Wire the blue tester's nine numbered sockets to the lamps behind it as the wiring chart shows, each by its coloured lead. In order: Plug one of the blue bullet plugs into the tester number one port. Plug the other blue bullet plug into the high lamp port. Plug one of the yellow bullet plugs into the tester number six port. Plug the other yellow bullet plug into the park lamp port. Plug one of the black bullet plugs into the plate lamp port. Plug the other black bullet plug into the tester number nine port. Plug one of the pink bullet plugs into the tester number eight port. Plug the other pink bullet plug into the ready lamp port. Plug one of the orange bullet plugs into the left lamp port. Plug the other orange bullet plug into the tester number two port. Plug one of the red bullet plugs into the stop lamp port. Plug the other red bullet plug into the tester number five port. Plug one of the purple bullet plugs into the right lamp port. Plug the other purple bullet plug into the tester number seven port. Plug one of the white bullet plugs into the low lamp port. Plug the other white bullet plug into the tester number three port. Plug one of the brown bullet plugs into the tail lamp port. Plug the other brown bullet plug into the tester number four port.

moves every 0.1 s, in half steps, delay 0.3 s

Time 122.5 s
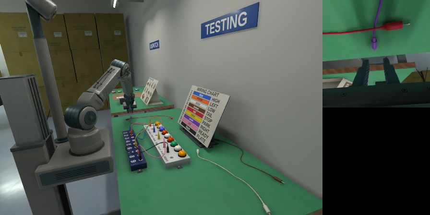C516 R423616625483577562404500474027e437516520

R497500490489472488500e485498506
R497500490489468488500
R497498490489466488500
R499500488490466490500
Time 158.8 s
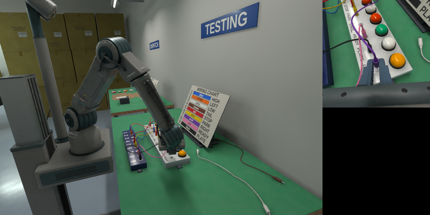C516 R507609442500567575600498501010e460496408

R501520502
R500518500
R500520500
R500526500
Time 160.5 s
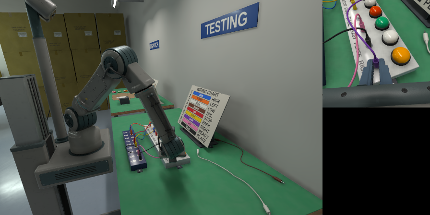C516 R507618443500564577600498501010e465503404

hold
R500494500502500499517
hold
hold
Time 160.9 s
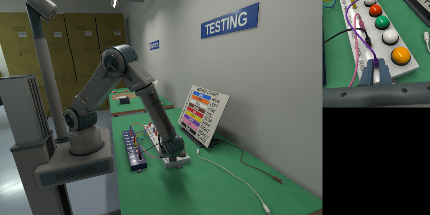C516 R507618443500565576600499501010e465503405

hold
R500492490
R499476476
R498452457
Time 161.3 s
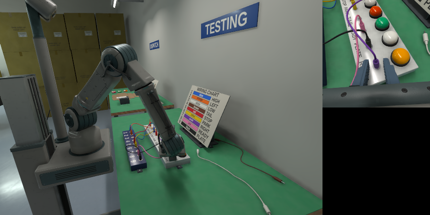C516 R507617443500565576600498501027e465502405

R497428442
R500412453498498501500
R503408483497494500500
R505424531497492500500
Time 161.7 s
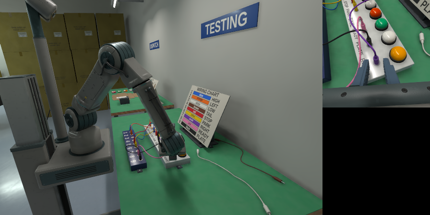C516 R506608434500565576600498501027e460497405

R507452577498490501500
R510478605498492501500
R510494615497492500500
R508500613497492500500
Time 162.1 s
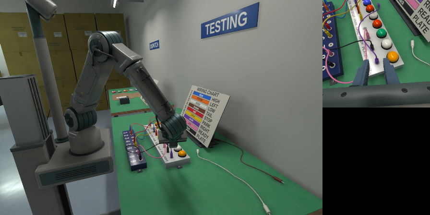C516 R507593436497566575600498505027e453488413

R508502613498492501500e513498535
R511500613497492500500
R510500612497492500500
R508502613497492500500
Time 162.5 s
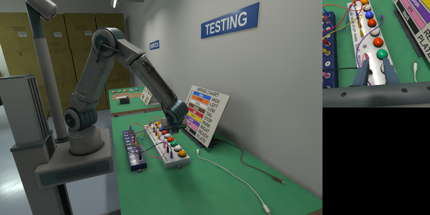C516 R509591460492568573599499512027e456486423

R510506612500492500500
R510516612500492500500
R509530607497492500500
R509544603497492500500
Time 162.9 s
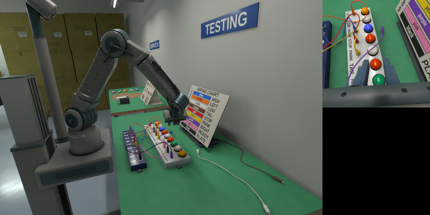C516 R511592485487569571598499518027e460488432

R508556596500492500500
R508566581500492500500
R507572567497492500500
R505564551
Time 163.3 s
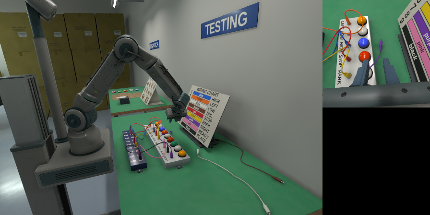C516 R513599507483570569597500524027e470495441

R503550535500498500500
R501532519
hold
R501502502
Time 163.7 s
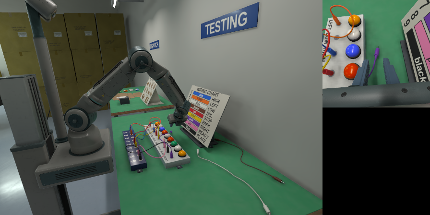C516 R514614521479570568596501529027e480506448

hold
hold
R495508511500498500492
R489516523
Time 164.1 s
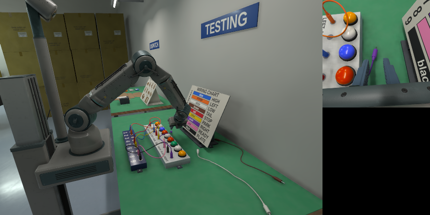C516 R514616522479570568596500529027e481507449

R484524532500498500500
R484528532499498498500
R486530528
R489530523500498500500
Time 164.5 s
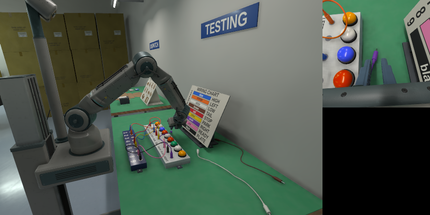C516 R512619526478570568595500530019e482510451

R493526515
R498522507
R498518504
R498514501
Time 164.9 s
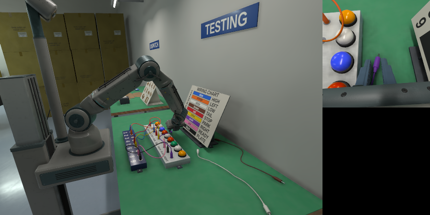C516 R510626532477571567595500532019e485514454

hold
hold
R502502499500500500481
hold
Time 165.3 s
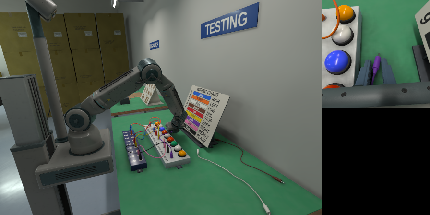C516 R510628532477570567595500532019e486516454

hold
hold
hold
hold
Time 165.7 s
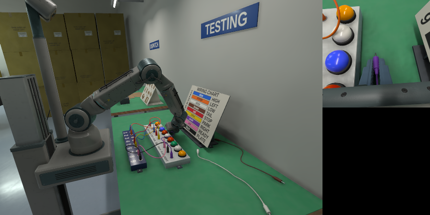C516 R510628532477570567595500532010e486516454

R498484494497502500500
R495460489496502501500
R487432482487504502500
R483416477476506505500
R480406473470508507500
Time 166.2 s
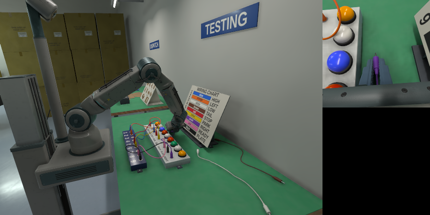C516 R509622530478572566595502531010e484512454

R475404466466510508500
R468408454463512507500
R461416444465512506500
R453432433464512504500
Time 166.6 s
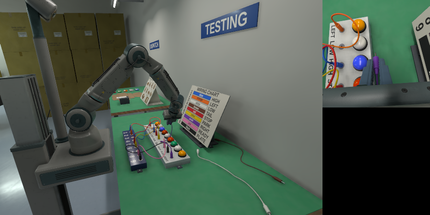C516 R505605525478582553596511524010e467494461

R449448423464512504500
R444464420464512504500
R443478415464514504500
R442488414462514503500
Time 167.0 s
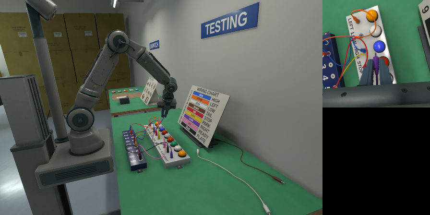C516 R494589509479593529598519510010e447480462

R440494415463514500500
R440496415463514500500
R440496415463512500500
R443500415462512498500
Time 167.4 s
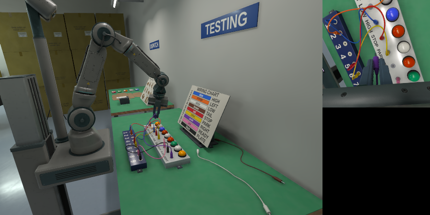C516 R483587494480598509598520496010e433474460

R441506417463514497500
R445522421465514496500
R450538428464514494500
R459558444464512494500
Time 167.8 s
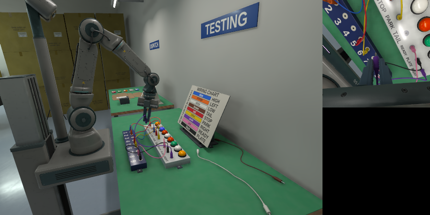C516 R469588474481597483597515479010e424471457

R469572461468510494500
R482572479474510495500e561530557
R491564492479508495500
R496550498488504497500
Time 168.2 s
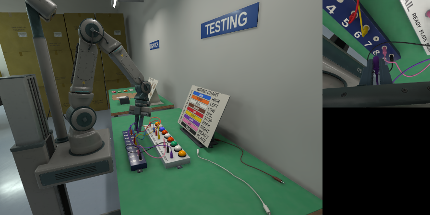C516 R462599464483591463595506469010e428473462

R499536498
R499518498499500498500
R500506500
hold
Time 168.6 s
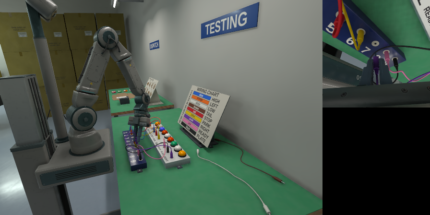C516 R460610462483587454594500466010e438479472

hold
R500510500
R500518500
R501520502
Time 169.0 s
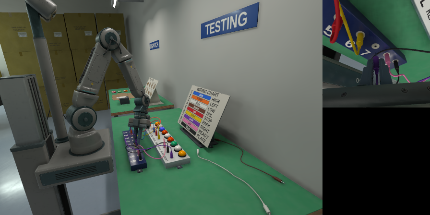C516 R460611462484587454594500466010e438479473

R501518502
R500518500
R500520500
R500526500e511518529
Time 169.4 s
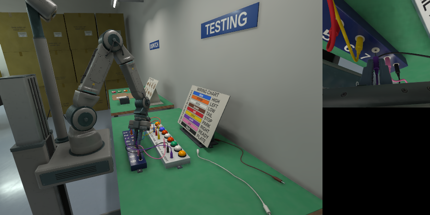C516 R460615462483587454594500466010e442482476

R500530500e508522538
R500530500503500500500e510522535
R500532500e512520526
R500532500e512520523
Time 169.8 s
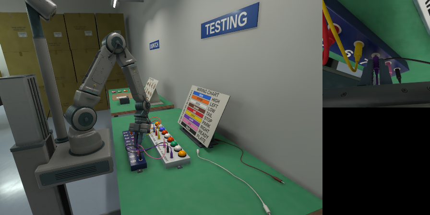C516 R461618462483587453594499466010e443484481

R500530500e511518522
R500532500
hold
hold
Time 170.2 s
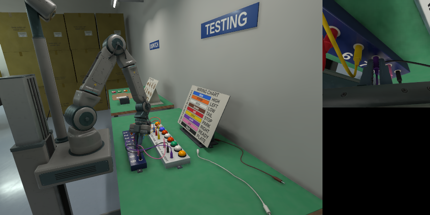C516 R461619462483587453594500465010e443486484

R500522500
R500514500
R500506500
R500498500502500499500
hold
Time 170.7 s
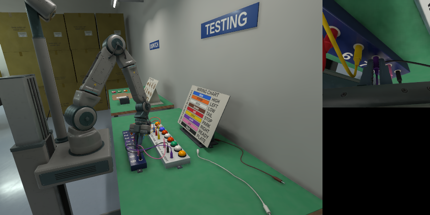C516 R461619462483587453594500466010e442485484

hold
R500498500500500500517
hold
hold
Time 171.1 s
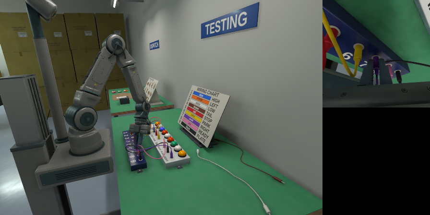C516 R460619462484587454594500466010e442485484

hold
R501496502
R505478511
R508456521
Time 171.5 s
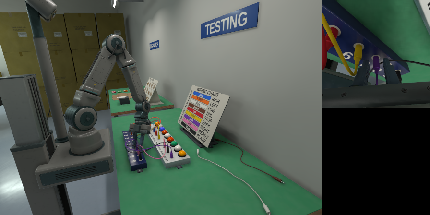C516 R460619462483587454594500466027e442485483

R511430532504500499500
R516410538510500497500
R532408531522500493500
R553420518533498491500
